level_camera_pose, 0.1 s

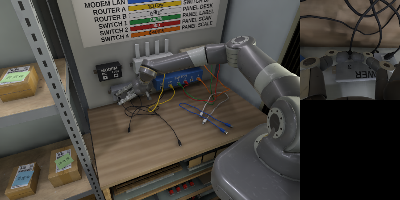R -100 637 919, -29 85 44, -90 -9 -43, 5, tips 0 -16 157, 30 126 155, 0 13 160, -30 125 157. Base. Camera 711, -2 59 81, 100 4 0
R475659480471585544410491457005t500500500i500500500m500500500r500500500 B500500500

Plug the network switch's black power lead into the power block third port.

R475659481469582549410491457000t500518488m500470478r500501499
